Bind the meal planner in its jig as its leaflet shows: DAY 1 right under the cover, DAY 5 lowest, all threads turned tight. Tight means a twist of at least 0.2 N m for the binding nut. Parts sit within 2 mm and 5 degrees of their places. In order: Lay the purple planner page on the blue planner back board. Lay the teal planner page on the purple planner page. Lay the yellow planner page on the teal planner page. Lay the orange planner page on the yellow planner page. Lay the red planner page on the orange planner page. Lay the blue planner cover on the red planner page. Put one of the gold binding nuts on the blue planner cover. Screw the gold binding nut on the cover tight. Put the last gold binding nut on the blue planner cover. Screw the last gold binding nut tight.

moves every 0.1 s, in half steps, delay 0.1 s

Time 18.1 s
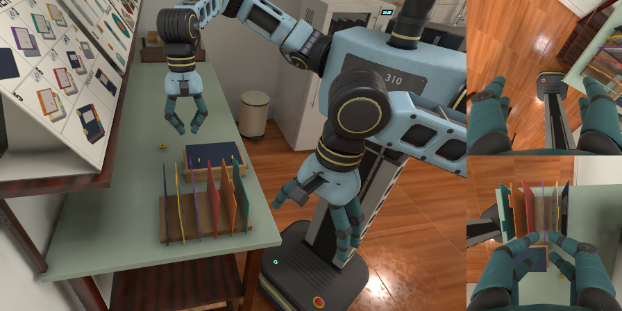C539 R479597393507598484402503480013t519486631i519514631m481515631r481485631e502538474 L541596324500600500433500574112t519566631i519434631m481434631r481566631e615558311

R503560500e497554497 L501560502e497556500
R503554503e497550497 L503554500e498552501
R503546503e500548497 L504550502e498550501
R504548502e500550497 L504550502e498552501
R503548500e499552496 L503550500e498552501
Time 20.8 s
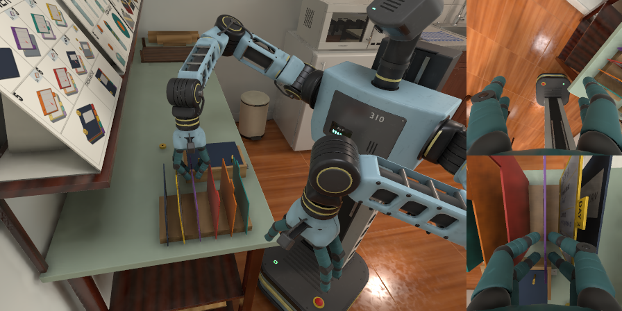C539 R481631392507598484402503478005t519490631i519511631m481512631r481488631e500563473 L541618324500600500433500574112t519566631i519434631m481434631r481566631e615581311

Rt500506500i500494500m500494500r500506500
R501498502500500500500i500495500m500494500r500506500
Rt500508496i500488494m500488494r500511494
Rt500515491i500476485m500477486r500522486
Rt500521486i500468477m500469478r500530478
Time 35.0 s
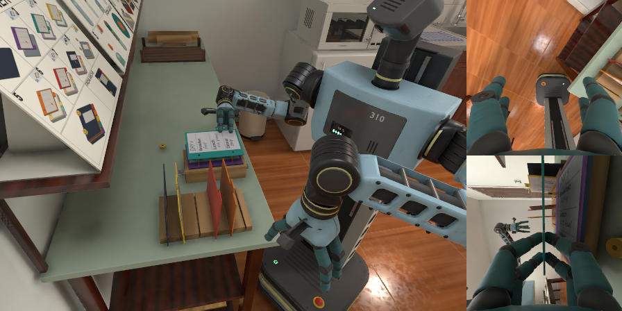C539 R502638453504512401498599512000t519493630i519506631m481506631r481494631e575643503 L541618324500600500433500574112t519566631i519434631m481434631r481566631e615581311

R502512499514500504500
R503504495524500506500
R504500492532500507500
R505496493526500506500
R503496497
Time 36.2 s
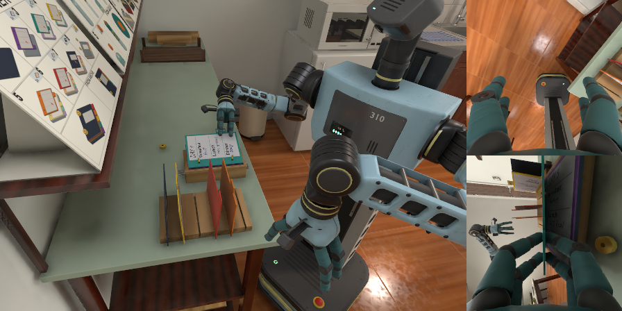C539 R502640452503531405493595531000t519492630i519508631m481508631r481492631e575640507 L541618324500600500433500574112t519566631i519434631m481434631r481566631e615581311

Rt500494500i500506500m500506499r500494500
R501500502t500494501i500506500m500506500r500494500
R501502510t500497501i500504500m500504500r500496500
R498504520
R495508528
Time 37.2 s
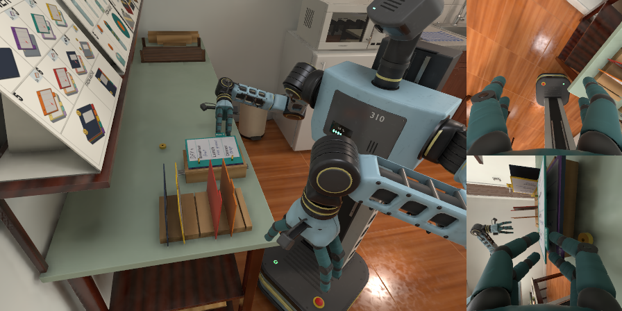C539 R500642462503531405493595531013t519486631i519515631m481515631r481485631e573639509 L541618324500600500433500574112t519566631i519434631m481434631r481566631e615581311

R488456554501498502500
R489434536504494505500
R484426500509486513500
R482430466514474522500
R475444430520462533500
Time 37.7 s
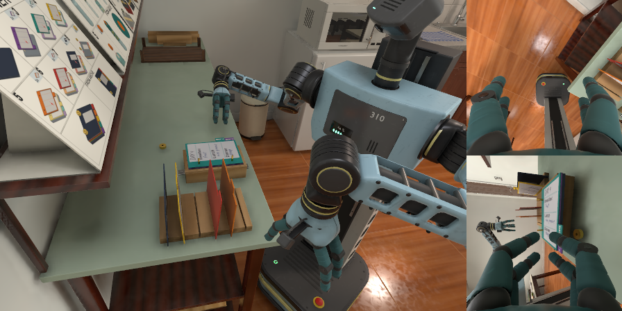C539 R497632470506535406488593534013t519486631i519515631m481515631r481485631e565634515 L541618324500600500433500574112t519566631i519434631m481434631r481566631e615581311

R469456408525452542500
R468466394530444548500
R467468387531440552500
R468470385532438554500e358414497
R468470385532440554500e361394487
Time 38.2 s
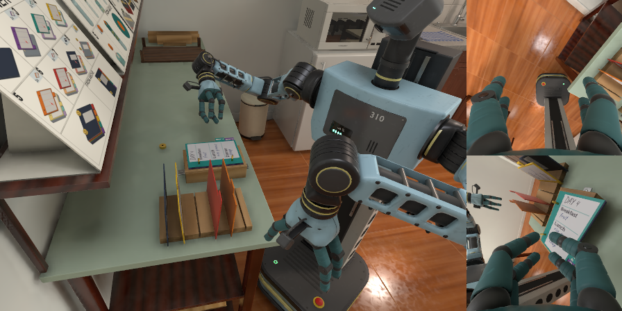C539 R490624450526557422446575538013t519486631i519515631m481515631r481485631e537623517 L541618324500600500433500574112t519566631i519434631m481434631r481566631e615581311

R468470385532440554500e367372476
R468470385531440555500
R468470385530442554500
R467474384528444552500
R467480381527448548500
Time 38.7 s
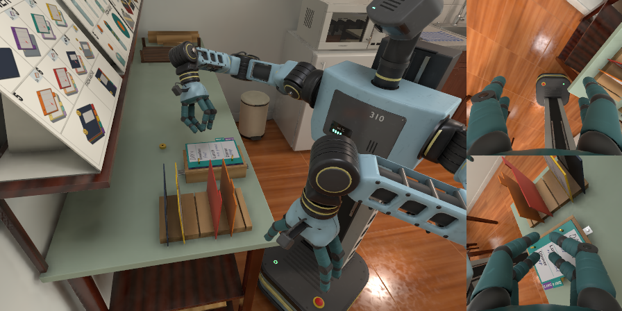C539 R482618426527584453410540518013t519486631i519515631m481515631r481485631e511591508 L541618324500600500433500574112t519566631i519434631m481434631r481566631e615581311

R465490378525450545500e439350376
R465500372522454542500
R467512371520458539500
R473524384517464533500
R478534406512472527500
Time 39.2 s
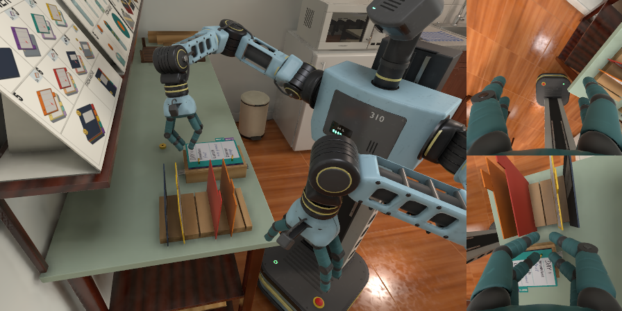C539 R474618400513597478401511489013t519486631i519515631m481515631r481485631e501564479 L541618324500600500433500574112t519566631i519434631m481434631r481566631e615581311

R485544439507482518500
R493552467502490512500
R497552487
R500544497
R501528502
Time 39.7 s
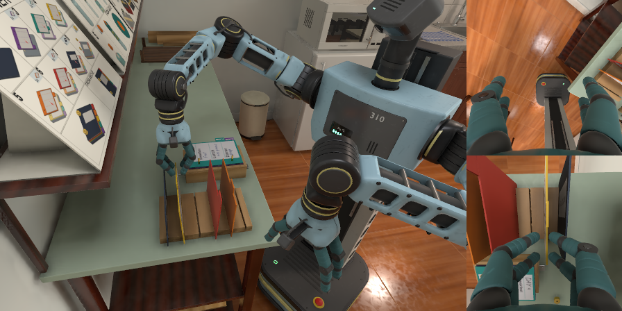C539 R471628390505599484402502478013t519486631i519515631m481515631r481485631e499564469 L541618324500600500433500574112t519566631i519434631m481434631r481566631e615581311

hold
hold
hold
hold
R501502502t500505500i500495500m500495500r500505500
R501504502
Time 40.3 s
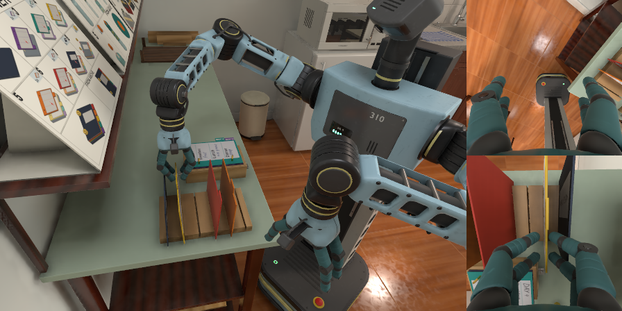C539 R471631390505598483402501478013t519486631i519515631m481515631r481485631e499565469 L541618324500600500433500574112t519566631i519434631m481434631r481566631e615581311

R503504500t500505500i500495500m500495500r500505500
R503502500t500505500i500495500m500495500r500505500
Rt500505500i500495500m500495500r500505500
Rt500501500i500495500m500495500r500505500
Rt500505498i500493497m500493497r500507497
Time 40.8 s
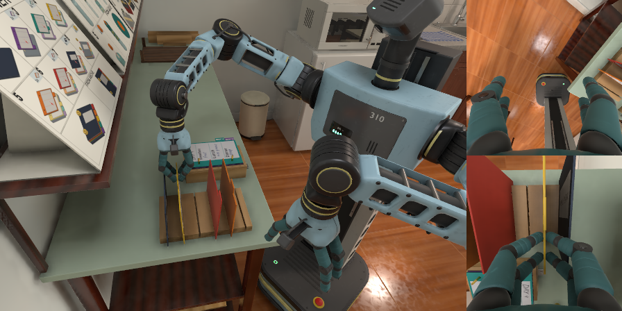C539 R471631390505598483402501478000t519493632i519509632m481508632r481492632e499565469 L541618324500600500433500574112t519566631i519434631m481434631r481566631e615581311

Rt500513493i500481489m500481489r500518490
R503496500t500520488i500471481m500471481r500528481
R501488502t500521487i500470479m500470479r500530479
R499462508r500529480
R497434518
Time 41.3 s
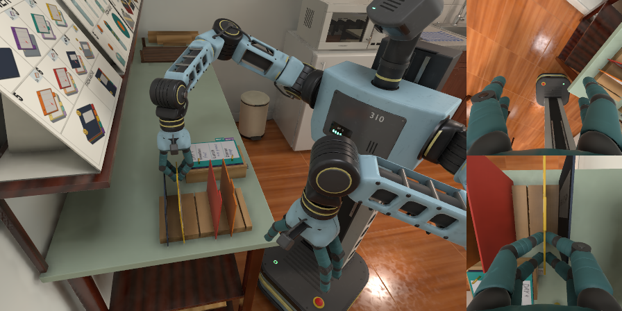C539 R471630390505598483402501478000t519494630i519507631m481507631r481494631e499564469 L541618324500600500433500574112t519566631i519434631m481434631r481566631e615581311

R494410539
R488396560
R484388580e516490550
R480384591502500499500e517494551
R482390594500502497500
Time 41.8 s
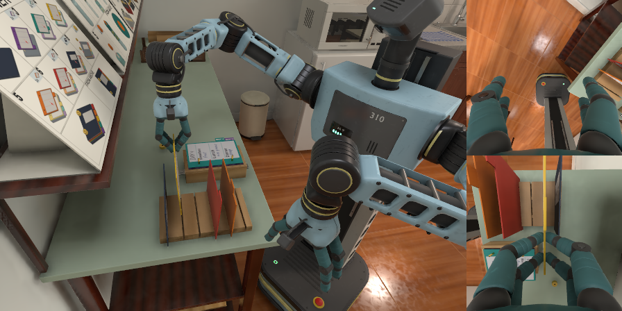C539 R468609403505598482402501478000t519494630i519507631m481506631r481494631e503561479 L541618324500600500433500574112t519566631i519434631m481434631r481566631e615581311

R488402594499506493500
R503434587493514485500
R519468581486524475500
R536508574478534461500
R548536569473544452500
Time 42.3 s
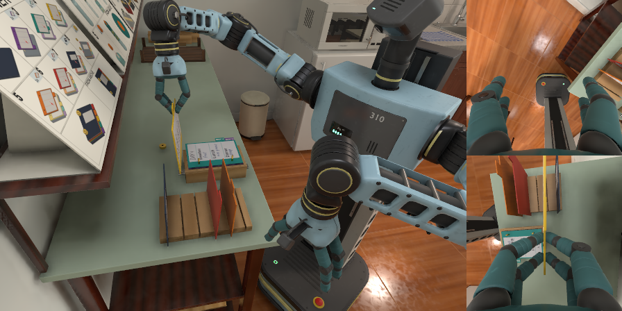C539 R469596420514595473401512490000t519494630i519507631m481506631r481494631e506567493 L541618324500600500433500574112t519566631i519434631m481434631r481566631e615581311

R557552567469550445500
R560558565466552442500
R561560563464552439500
R563560562462554440500e575686557
R563560562464554439500e596678542
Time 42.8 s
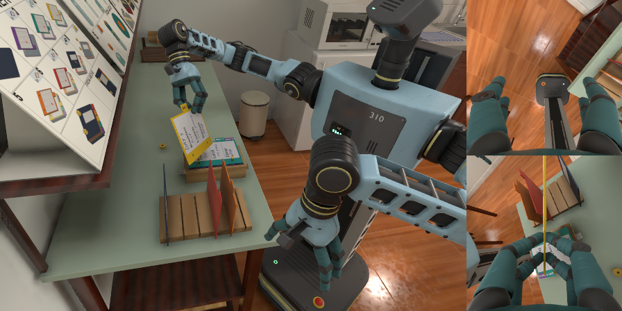C539 R481608433533574441416551517000t519494630i519507631m481506631r481494631e515600511 L541618324500600500433500574112t519566631i519434631m481434631r481566631e615581311

R564562563464554439500t500519489
R566562565464554439500
R564562563465554440500
R564562563466552442500
R562562560466548445500
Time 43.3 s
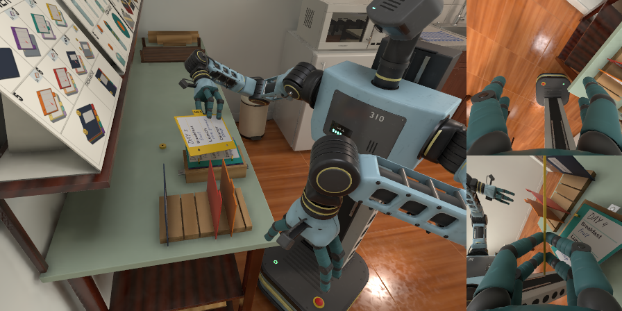C539 R494620446528540413455586525000t519494630i519507631m481506631r481494631e544632513 L541618324500600500433500574112t519566631i519434631m481434631r481566631e615581311

R555564550470544449500
R545568538471540454500e637538470
R534574521475536458500
R522574507479532466500
R513552500486520478500
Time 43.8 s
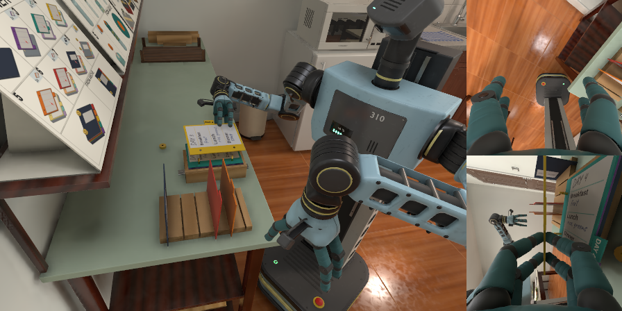C539 R502634453508513401492599513000t519494630i519507631m481506631r481494631e573641506 L541618324500600500433500574112t519566631i519434631m481434631r481566631e615581311

hold
R503508500
hold
hold
hold
R503504500505500503500
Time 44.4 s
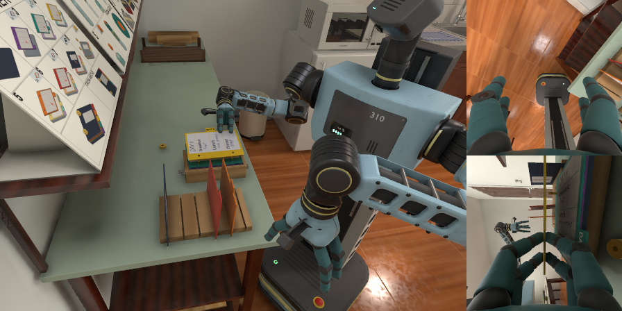C539 R502638453504510401497599510000t519494630i519507631m481506631r481494631e576642505 L541618324500600500433500574112t519566631i519434631m481434631r481566631e615581311

R503508500510500505500
R502510499512500505500
R502508499514500504500
R502502496524500506500
R505494493531500508500
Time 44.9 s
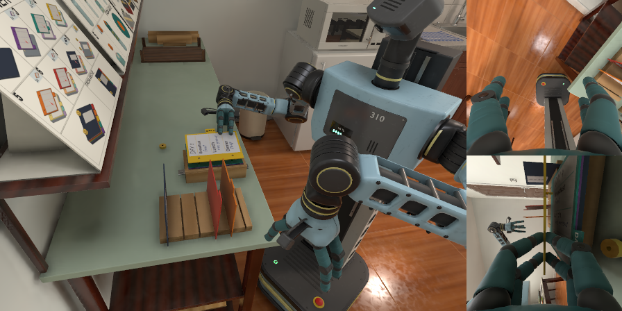C539 R502640453504518402495598518000t519494630i519507631m481506631r481494631e576641506 L541618324500600500433500574112t519566631i519434631m481434631r481566631e615581311

R505492493526500506500
hold
hold
hold
hold
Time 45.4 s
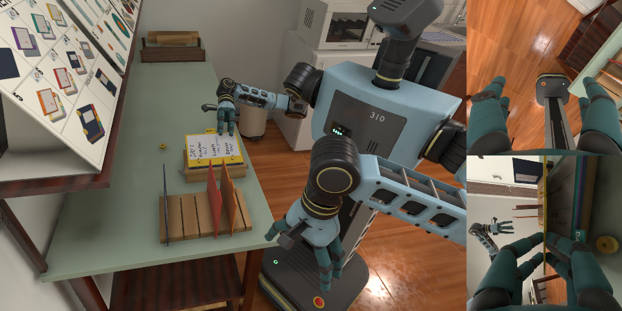C539 R502639452503531405492595531000t519494630i519507631m481506631r481494631e575639509 L541618324500600500433500574112t519566631i519434631m481434631r481566631e615581311

R503496500t500512494i500479488m500480488r500520488
Rt500503499i500495498m500495498r500505498
R503496500t500499500i500502500m500502500r500498500
Rt500497500i500504500m500503500r500497500
Rt500494500i500506500m500506500r500494500
R501500502t500493500i500506500m500506500r500494500
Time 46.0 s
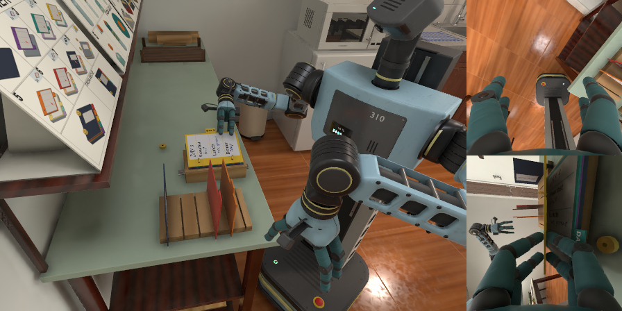C539 R503639452503531405492595531004t519490631i519511631m481510631r481490631e575639509 L541618324500600500433500574112t519566631i519434631m481434631r481566631e615581311

R499504508t500495500i500504500
R497508518m500502500
R495512528
R496514535
R493514545
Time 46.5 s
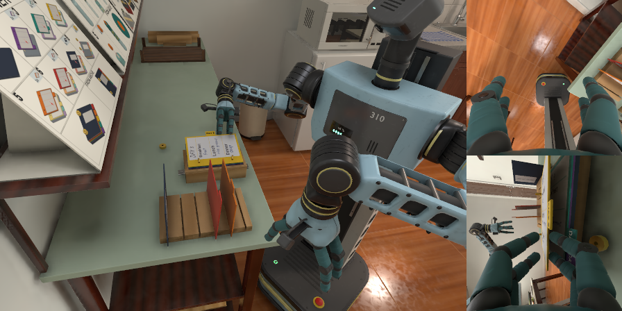C539 R501641456503531405492595531014t519486631i519515631m481515631r481486631e575639509 L541618324500600500433500574112t519566631i519434631m481434631r481566631e615581311

R491508555i500499500
R488496563
R488482566
R490458556501498502500
R493438538504496505500
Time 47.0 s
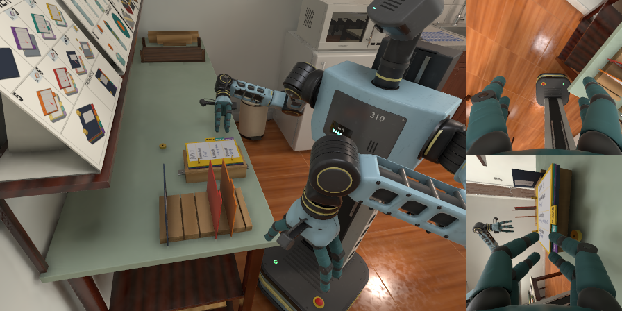C539 R499639469503531405492595531013t519486631i519514631m481515631r481485631e572636512 L541618324500600500433500574112t519566631i519434631m481434631r481566631e615581311

R495428507508488512500
R499430474512478521500
R503442442520464533500
R505456420526454540500
R508466407530446548500
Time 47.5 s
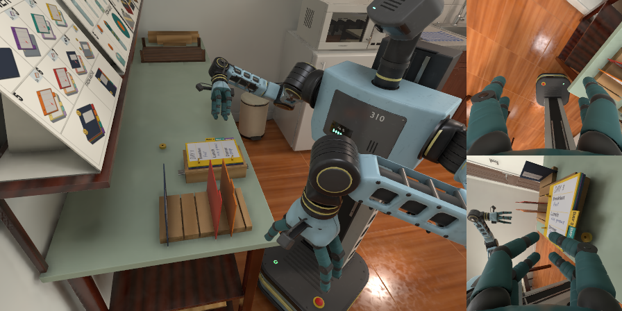C539 R498627463514543411470587538013t519486631i519514631m481515631r481485631e561632516 L541618324500600500433500574112t519566631i519434631m481434631r481566631e615581311

R510470400533444551500e404460516
R511470399532442554500e394448511
R511472399532442554500e383432505
R511472399532440554500
R513472397532442554500
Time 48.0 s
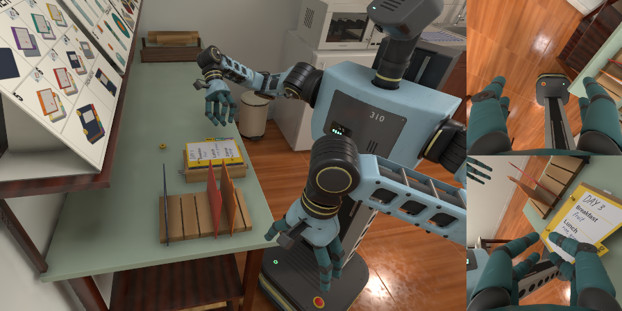C539 R500621442526571435425558533013t519486631i519514631m481515631r481485631e538620519 L541618324500600500433500574112t519566631i519434631m481434631r481566631e615581311

R513472397531442552500
R513474395530444551500
R513480392529446549500
R514486386527450548500
R516496379525452545500
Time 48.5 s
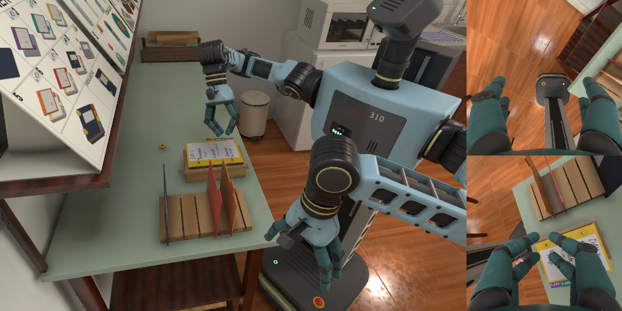C539 R502617420517592465402520506013t519486631i519514631m481515631r481485631e512592509 L541618324500600500433500574112t519566631i519434631m481434631r481566631e615581311

R516508376524456540500e432350377
R515524388518462534500
R512536406513468528500
R508546438507480518500
R504550468502488512500
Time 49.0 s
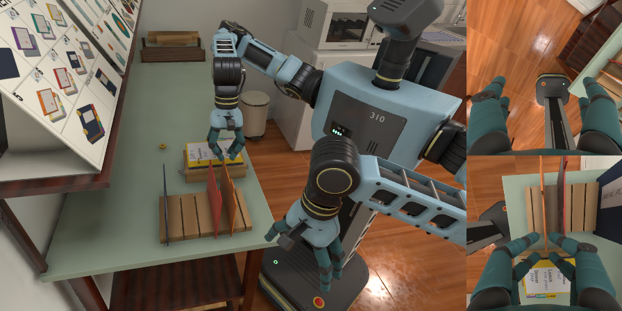C539 R504623399502598483402498480013t519486631i519514631m481515631r481485631e502568485 L541618324500600500433500574112t519566631i519434631m481434631r481566631e615581311

R501550489
R500544497
R500528500
hold
hold
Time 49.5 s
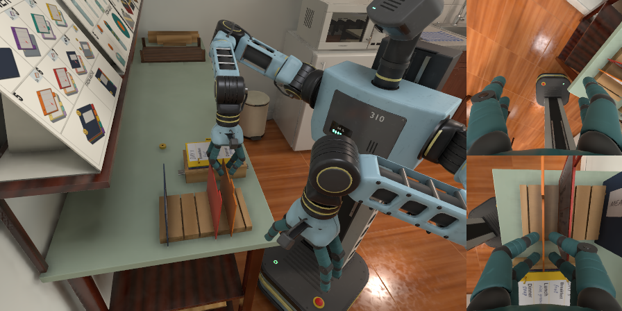C539 R503631397500598482403496478013t519486631i519514631m481515631r481485631e501568483 L541618324500600500433500574112t519566631i519434631m481434631r481566631e615581311

hold
R503502500t500504500i500495500m500495500r500505500
R503504500
Rt500504500i500495500m500495500r500505500
Rt500504500i500495500m500495500r500505500
Rt500504500i500495500m500495500r500505500
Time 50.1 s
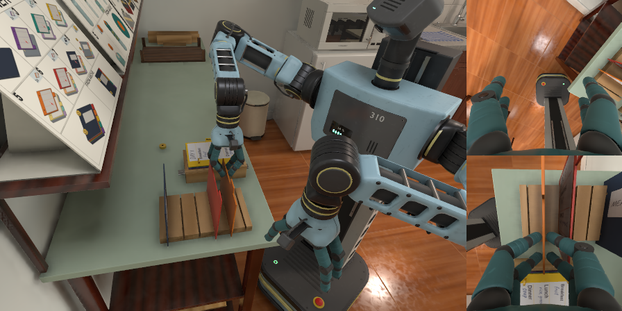C539 R503632397500598482403496478004t519490631i519510631m481510631r481490631e501569483 L541618324500600500433500574112t519566631i519434631m481434631r481566631e615581311

Rt500504500i500495500m500495500r500505500
Rt500503499i500494498m500494498r500506498
Rt500510494i500482490m500482490r500518490
R503496500t500518489i500471481m500472481r500528481
R503490503t500520488i500469478m500469478r500531478
R502464509t500519489m500470479
